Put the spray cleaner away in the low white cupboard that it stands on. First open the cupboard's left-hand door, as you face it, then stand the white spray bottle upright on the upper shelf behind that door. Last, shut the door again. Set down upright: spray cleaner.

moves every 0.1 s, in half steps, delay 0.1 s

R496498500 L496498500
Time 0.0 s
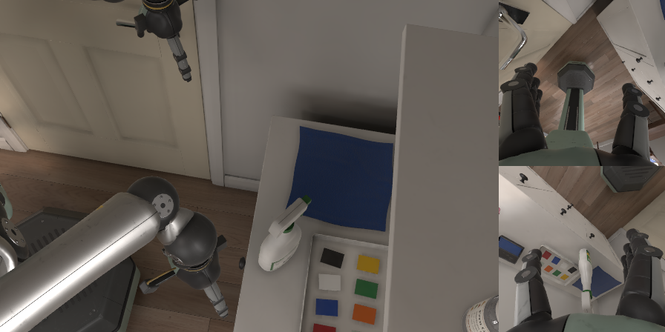C566 R485742306500600501442499581126t500425645i523574647m500574647r477574647e420666266 L463735424499600500558500418126t500576645i523426647m500426647r477426647e377666417

R496504500 L496504500
R498518500e504520500 L496518502e504522500
R498534502e504536502 L498536502e504540500
R498540502e504542502 L498542502e504548498
R498536502e502540504 L498536500e504544496
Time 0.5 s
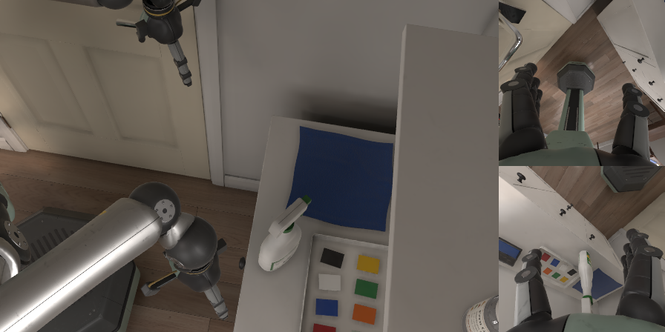C566 R485748306500600501442499581126t500425645i523574647m500574647r477574647e420670266 L463740424499600500558500418126t500576645i523426647m500426647r477426647e377670417

R496522500e500528504 L496524500e502534496
hold
R496498500
hold
hold
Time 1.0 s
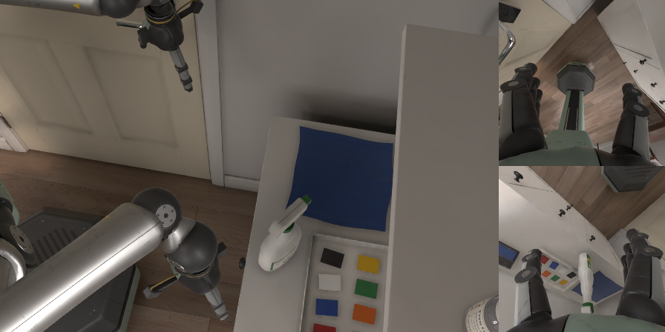C566 R485752306500600501442499581126t500425645i523574647m500574647r477574647e420676266 L463745424499600500558500418126t500576645i523426647m500426647r477426647e377676417

hold
R496520504504502500500t500502500i500498500m500498500r500498500
R493542505508506503500t500506500i500494500m500494500r500494500
R491568507512510505500t500509500i500491500m500491500r500491500
R491586513516514504500t500511500i500490500m500490500r500490500
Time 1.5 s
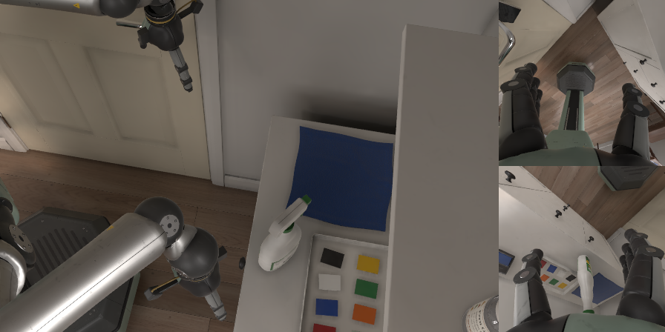C566 R485758307499600505444495583123t500428645i523569647m500569647r477569647e422679263 L463745424499600500558500418126t500576645i523426647m500426647r477426647e377676417

R490596519516516502500t500510500i500489500m500489500r500489500e521556456
R489598525514516500500t500508500i500489500m500489500r500489500e522550466
R490596533512518497500t500506499i500489499m500489499r500489499e530560467
R494594540511520495500t500506499i500489499m500489499r500489499
R497592544509520493500t500506500i500489500m500489500r500489500
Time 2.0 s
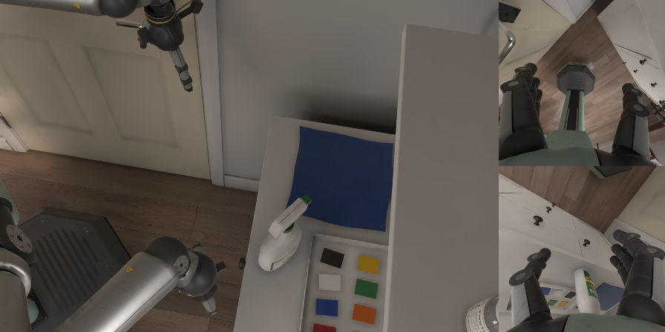C566 R483787315500598519460483590092t500442645i523551646m500551646r477551646e430699250 L463745424499600500558500418126t500576645i523426647m500426647r477426647e377676417

R499592548509522491500t500507499i500489500m500489500r500489500
R501588550509524489500t500509499i500489500m500489500r500489500
R502586553511524487500t500510500i500495500m500495500r500495500
R508586555513524487500t500510500i500495500m500495500r500495500
R511586551517524488500t500510500i500496500m500496500r500496500
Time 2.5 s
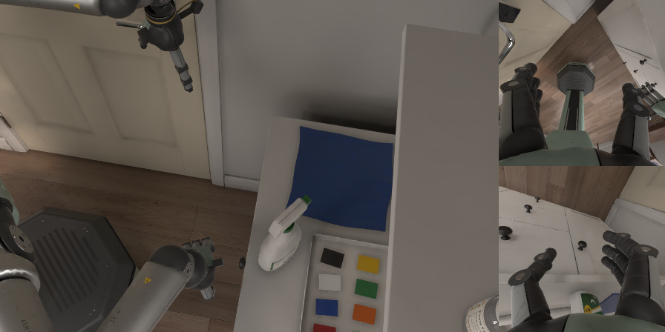C566 R485809327512596526476478595071t500451645i523540646m500540646r477540646e440714248 L463745424499600500558500418126t500576645i523426647m500426647r477426647e377676417

R514584542523522490500t500510500
R514578534529522491500i500494500m500494500r500494500
R513568526531520491500t500501500i500499500m500499500r500499500
R510558517531520491500t500502500
R509550509529520489500t500502500
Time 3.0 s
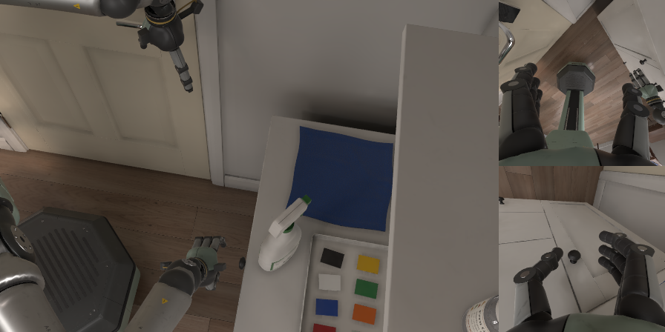C566 R489830338526586544493457590057t500460645i523535646m500535646r477535646e445730246 L463745424499600500558500418126t500576645i523426647m500426647r477426647e377676417

R508544505530520487500
R504536502528520487500
R502530500526522485500
R500524498526522483500
R498520496524522482500
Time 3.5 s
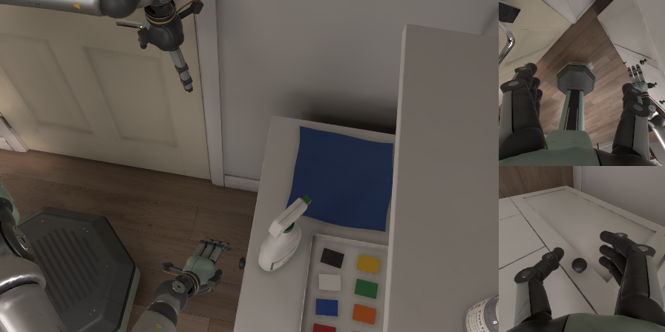C566 R491841340544569557504435576056t500462645i523536646m500536646r477536646e445736245 L463745424499600500558500418126t500576645i523426647m500426647r477426647e377676417

R496516496522524484500
R494514495520526482500
R492510495520526482500
R492506497518528482500
R492504497518528482500
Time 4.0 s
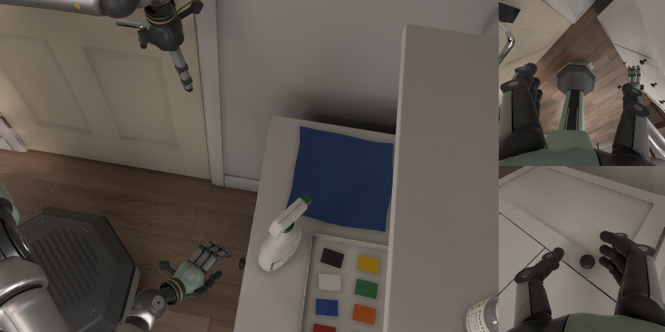C566 R491844339569548555509419558056t500462645i523536646m500536646r477536646e443757245 L463745424499600500558500418126t500576645i523426647m500426647r477426647e377676417

R490502497516528482500
R490498495514530479500
R490498495514530479500
R490496497514530481500e448604521
R490494497514530481500e437602523
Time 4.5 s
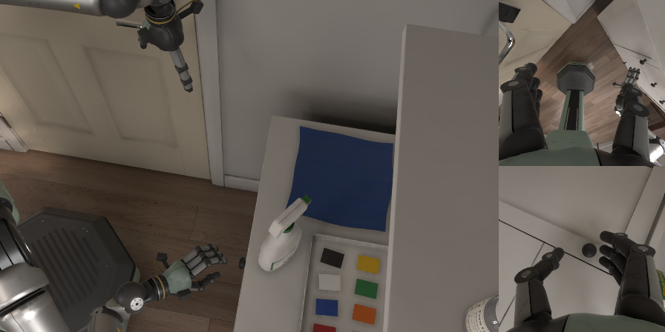C566 R489844337588528539509410544056t500462645i523536646m500536646r477536646e433784249 L463745424499600500558500418126t500576645i523426647m500426647r477426647e377676417

R488494497512528483500e433592525
R490494497510524485500e435576525
R492496497507518489500e445556522
R494496497505514492500e460540518
R496496500503510494500
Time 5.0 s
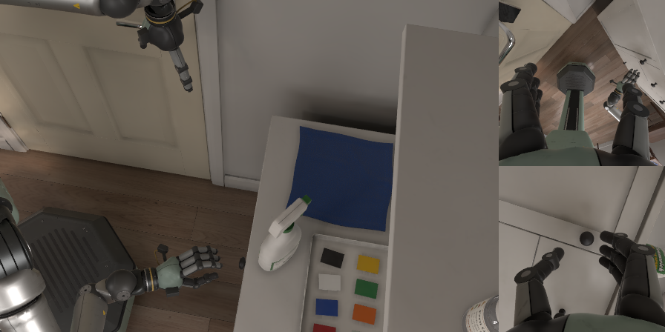C566 R488843335596515523506407535056t500462645i523536646m500536646r477536646e420800254 L463745424499600500558500418126t500576645i523426647m500426647r477426647e377676417

R496496500500506496500e477520510
hold
hold
R498498500502500498500
hold
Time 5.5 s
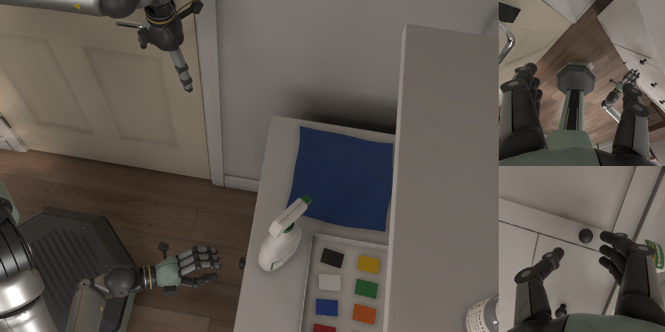C566 R487843335597513520506406534056t500462645i523536646m500536646r477536646e415804255 L463745424499600500558500418126t500576645i523426647m500426647r477426647e377676417

R498498500500500500500
hold
R502498502t500502500i500498500m500498500r500498500
R516498504t500505500i500495500m500495500r500495500e496504502
R531498507t500509499i500496500m500496500r500496500e492506503
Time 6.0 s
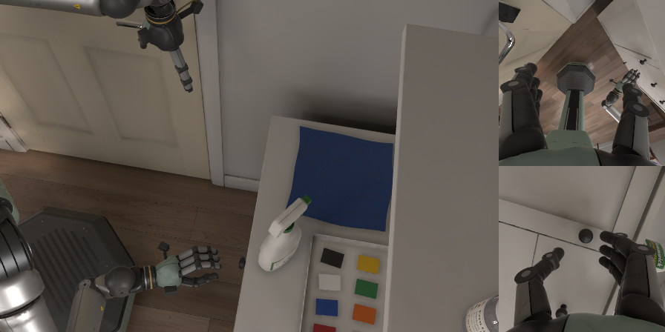C566 R488843335597513520506406534055t500463645i523535646m500535646r477535646e415804256 L463745424499600500558500418126t500576645i523426647m500426647r477426647e377676417

R545500511t500501500i500499500m500499500r500499500e489508505
R553500510t500501500i500499500m500499500r500499500e501506508
R553502510i500499500m500499500r500499500e515504510
R547500509t500501500
R537498508
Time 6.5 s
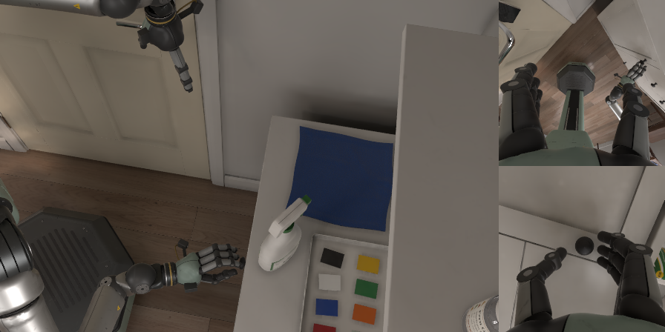C566 R501844337597513519506406534047t500467645i523532646m500532646r477532646e415806257 L463745424499600500558500418126t500576645i523426647m500426647r477426647e377676417

R524498505
R510498503
R502496500
Rt500502500i500498500m500498500r500499500
R500498500t500505500i500495500m500495500r500496500
Rt500508500i500492500m500492500r500492500
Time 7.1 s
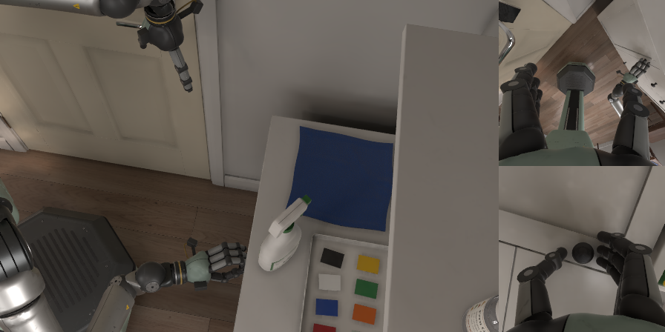C566 R506844338597513520505406534045t500468645i523531647m500531647r477531646e418806259 L463745424499600500558500418126t500576645i523426647m500426647r477426647e377676417

Rt500511500i500489500m500489500r500489500
Rt500505500i500495500m500495500r500489500
Rt500505500i500495500m500501500r500496500
Rt500499500i500496500r500496501
Rt500507498i500497499m500494499r500499500
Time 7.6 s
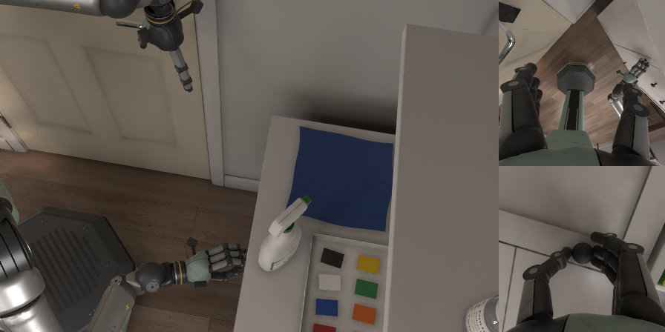C566 R506844338597513520505406534031t500476645i523522647m500525647r477521646e418806259 L463745424499600500558500418126t500576645i523426647m500426647r477426647e377676417

Rt500520493i500491497m500487497r500491498
Rt500531485i500486494m500481494r500485494
R498498500t500530485i500487495m500480494r500485495
R485494504t500524489i500493498r500492497
R469492509500504502500t500518493i500500501m500479494r500501501
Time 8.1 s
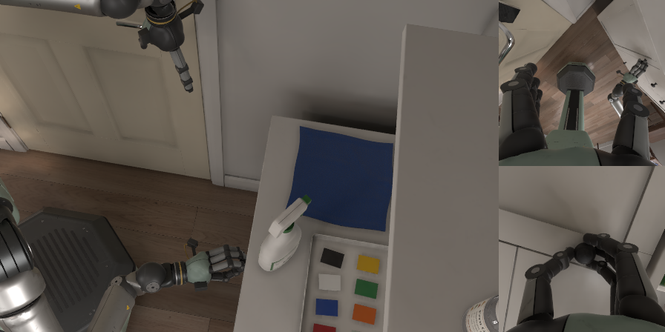C566 R506844338597513520506406534027t500481644i523510643m500526647r477510643e418806259 L463745424499600500558501418126t500576645i523426647m500426647r477426647e377676416

R446492518502508504500t500515495i500502502m500481495r500504502
R425492528502510504500t500515494e426546530
R412492537502510504500i500501500m500484496r500502501e386558546
R411494543504510504500t500515494i500501500m500486497e367558560
R414494547504512504500t500514495i500501500e367550574
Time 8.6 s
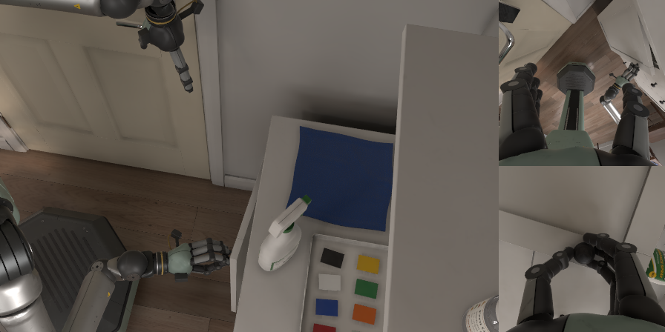C566 R492844343598516513511406533028t500479645i523511644m500525647r477512644e402815265 L463745424499600500558500418126t500576645i523426647m500426647r477426647e377676417

R420494548502512504500t500513495i500501500r500502501e379536580
R433494547502510504500m500487496r500503501e400522574
R445494542504506504500t500513495r500504502e429514563
R462494532504504502500t500512496m500488497r500505503e455508543
R473494525t500510497i500501500m500491498r500504502e468504533
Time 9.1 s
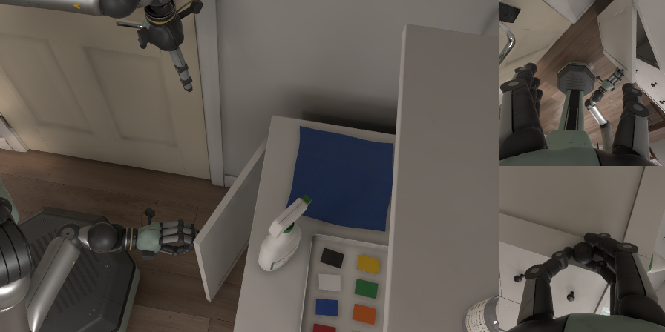C566 R473844353598520503519406529028t500478645i523513645m500524647r477511643e373824284 L463745424499600500558500418126t500576645i523426647m500426647r477426647e378676417

R486494517502500500500t500503499i500501500m500497499r500501501e482500518
Rt500500499m500501500r500501500
Rt500500499
Ri500501500m500502500r500502500
R500498502t500501500i500502500m500502500r500503501
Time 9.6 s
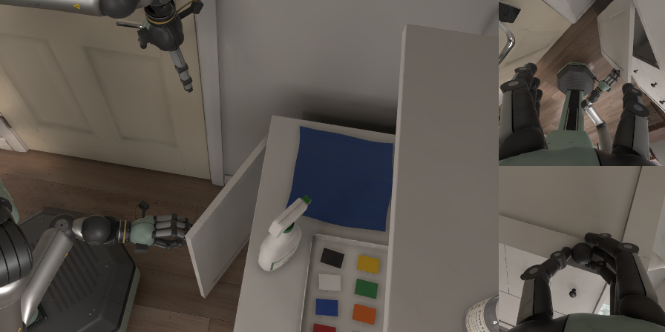C566 R469844356598521501519406528032t500475645i523513645m500524647r477510642e369824289 L463745424499600500558500418126t500576645i523426647m500426647r477426647e378676416

Rt500499500i500504500m500504500r500505501
Rt500495500i500510501m500506500r500513502
Rt500492499i500513501m500507499r500520503
Rt500492499i500512501m500504499r500521503
Rt500497499i500508501m500501499r500510502
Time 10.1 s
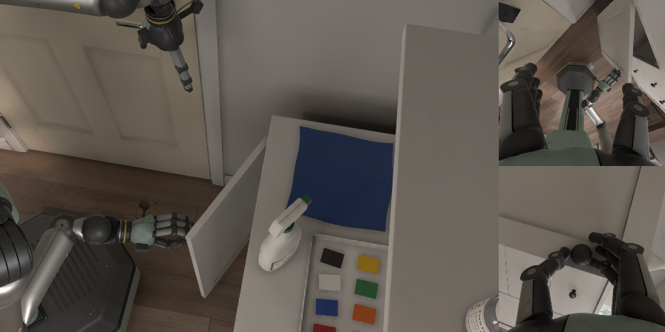C566 R470844357598521502519406528041t500471645i523521645m500530647r477521644e369824289 L463745424499600500558500418126t500576645i523426647m500426647r477426647e378676416

Rm500498500r500502501
Rt500501500i500502501
hold
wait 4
R496498500
hold
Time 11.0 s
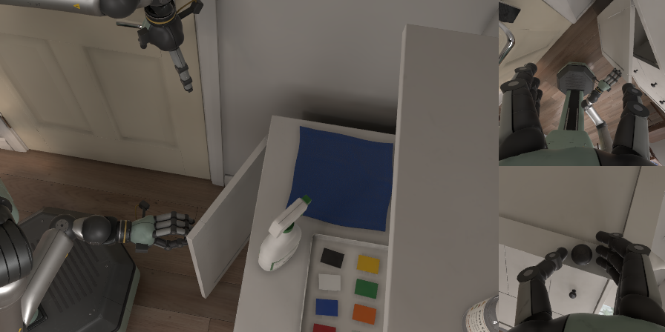C566 R469844356598521502519406528044t500468644i523530647m500530647r477530646e369824288 L463745424499600500558500418126t500576645i523426647m500426647r477426647e378676416

hold
hold
R477492489500492502500t500499500i500501500m500501500r500501500
R458486477502484502500
R452480459500480500500
R458478443498476500500
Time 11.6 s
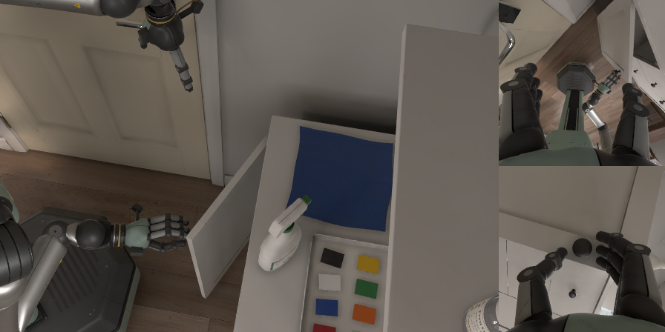C566 R464842353597522509518406529045t500468644i523530647m500530647r477531646e367818275 L463745424499600500558500418126t500576645i523426647m500426647r477426647e377676416

R477480431494476499500
R502486424492478497500
R524500424491478493500
R542518428487478491500e592422413
R557538440487478491500
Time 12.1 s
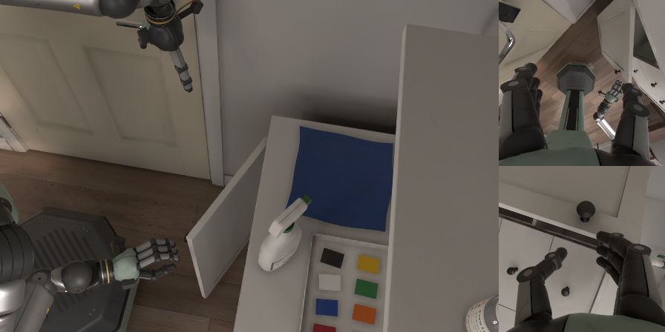C566 R462839337594521527510408537045t500467644i523530647m500530647r477531646e377801249 L463745424499600500558500418126t500576645i523426647m500426647r477426647e378676416

R569550453487476491500
R579552472489474491500
R585548493491472493500
R585538517490470497500
R581528537490468499500
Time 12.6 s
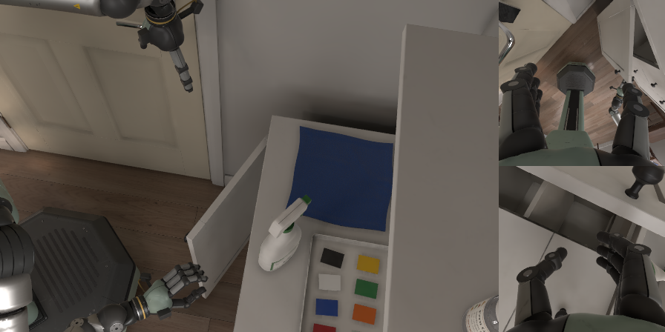C566 R481851327587517547492412547046t500467644i523530647m500530647r477531646e401790240 L463745424499600500558500418126t500576645i523426647m500426647r477426647e377676417

R559522547492470501500
R533520550494476501500
R505516543496484502500
R484512535498490502500
R465506528
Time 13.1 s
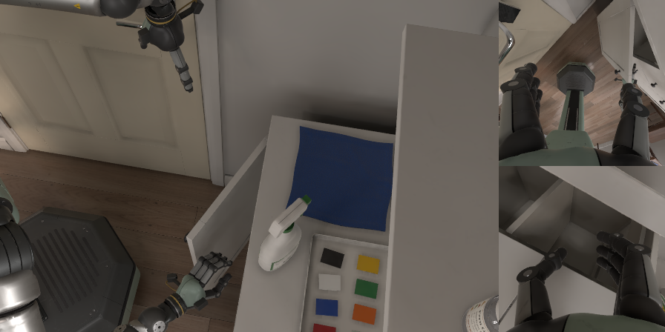C566 R494859340573520565480415549046t500467644i523530647m500530647r477531646e414792245 L463745424499600500558500418126t500576645i523426647m500426647r477426647e377676417

R453500527500496500500
R436498535
R423498544500498500500e475522507
R420498552500498500500
R423496558
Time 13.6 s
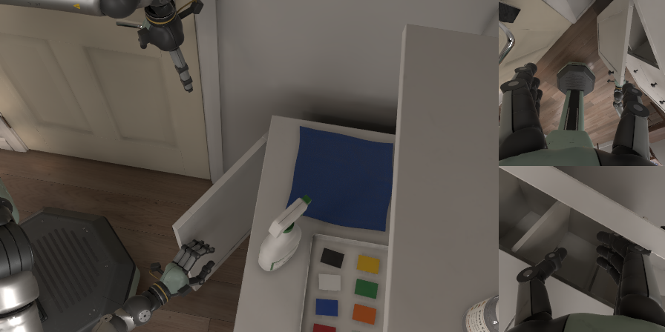C566 R481859348571521567479415549046t500467644i523530647m500530647r477531646e410795246 L463745424499600500558500418126t500576645i523426647m500426647r477426647e377676417

R427496563500498498500
R429498565500496500500
R434498569500496500500
R438498574500496500500
R444498576
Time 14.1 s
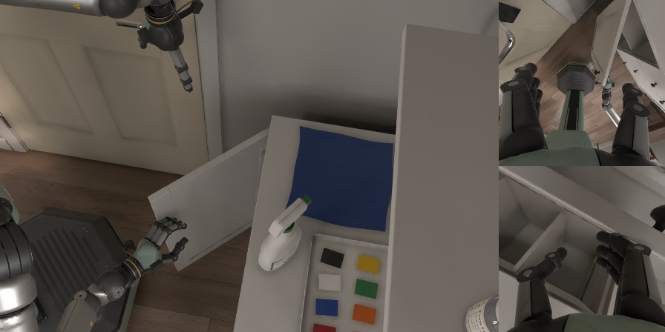C566 R460859367570521569478415549046t500467644i523530647m500530647r477531646e397808255 L463745424499600500558500418126t500576645i523426647m500426647r477426647e377677416

R448498575500498500500
R456498570500496500500
R463498564
R470498557500498500500e489528543
R474498554
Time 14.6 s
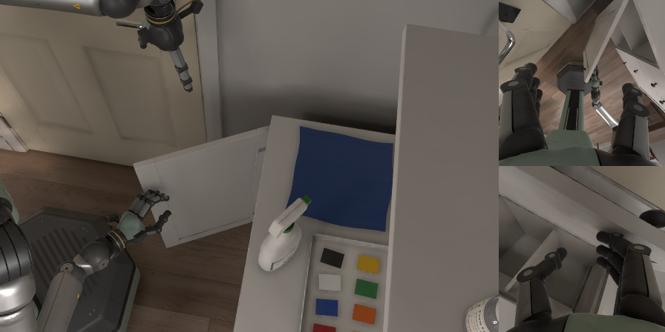C566 R449859385568521570477415548046t500467644i523530647m500530647r477531646e391816265 L463745424499600500558500418126t500576645i523426647m500426647r477426647e377677416

R479498548500498500500
R481498542
R486498533500498500500
R492496521500498498500
R502488496498492496500
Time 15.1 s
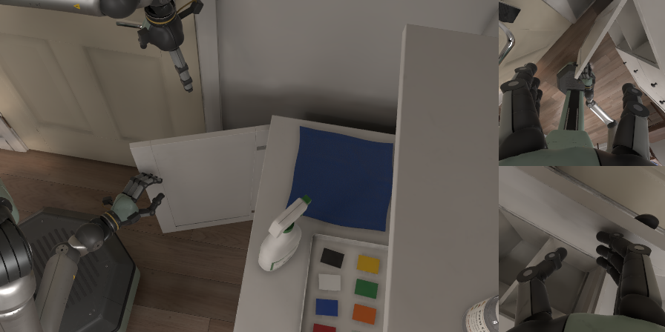C566 R444859398567521571476415548046t500467644i523530647m500530647r477531646e388822275 L463745424499600500558500418126t500576645i523426647m500426647r477426647e378676416

R513474471497486494500t500498500i500502500m500502500r500502500
R526458446493482491500
R531446433491478489500i500502500m500502500
R538438428491476487500t500496500i500504500m500504500r500504500
R544436428491478487500t500498500i500502500m500502500r500502500
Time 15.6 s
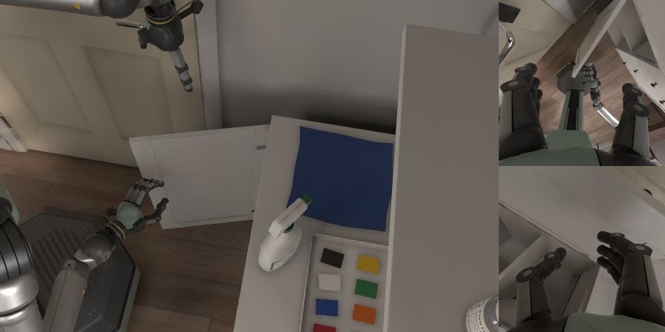C566 R448851388559520578465420548048t500466644i523532647m500532647r477532646e400812261 L463745424499600500558500418126t500576645i523426647m500426647r477426647e377676416

R546434430491480487500t500495500i500505500m500505500r500505500
R545436432489482487500t500498500i500502500m500502500r500501500
R547432433490486485500t500495500i500505500m500505500r500504500
R547434435490488481500t500498500i500502500m500502500r500501500
R545434434488488477500t500495500i500505500m500505500r500505500
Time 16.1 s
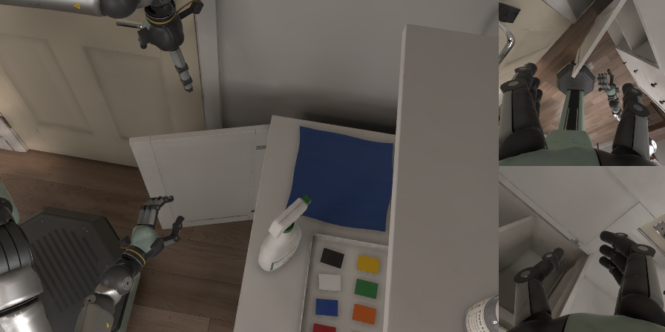C566 R460834369547522586447430547056t500462644i523536647m500536647r477536646e425780242 L463745424499600500558500418126t500576645i523426647m500426647r477426647e377676417

R541434436489488475500t500499500i500501500m500501500r500502500
R539434436489490473500t500496500i500504500m500504500r500505500e599344549 Le504502496
R542434430487492470500t500499500i500501500m500501500r500501500e582354565
R542436426485494470500t500495500i500504500m500504500r500504500
R541438422483494472500t500499500i500501500m500501500r500501500
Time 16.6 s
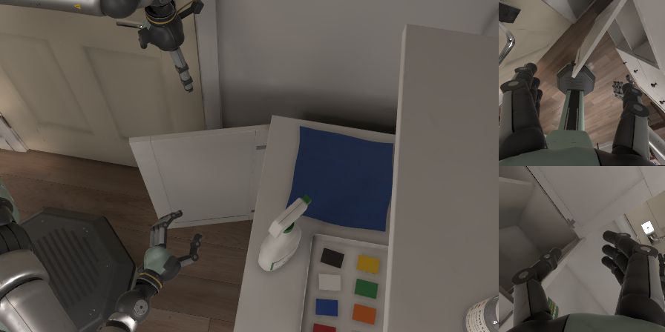C566 R472815350542523588426452548064t500458644i523540647m500540647r477541646e454731254 L463745424499600500558500418126t500576645i523426647m500426647r477426647e377676417

R543440420483496474500t500495500i500504500m500504500r500504500e505394543
R543442420482498476500t500499500i500501500m500501500r500501500e476406516
R545444416480500478500t500496500i500504500m500504500r500504500e456410501
R547448419478500482500t500499500i500501500m500501500r500501500e459416512
R554450427475500485500t500496500i500504500m500504500r500504500e473422531
